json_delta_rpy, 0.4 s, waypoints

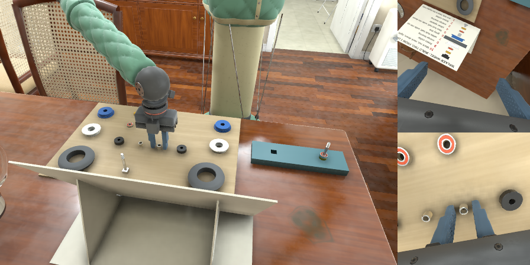R 816 -281 26, 0 0 -100, 10 99 0, 27. L 934 74 512, 30 -33 -90, 5 94 -33, 110. Camera 1414 -126 578, -77 -5 -64, -7 100 1

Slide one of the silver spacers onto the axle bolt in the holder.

{"right": {"position": {"x": -0.2, "y": 0.4, "z": -0.8}, "rotation": {"roll": -0.2, "pitch": 0.0, "yaw": 0.2}, "grip": 0.07}, "left": {"position": {"x": -0.3, "y": 0.5, "z": 0.2}}}
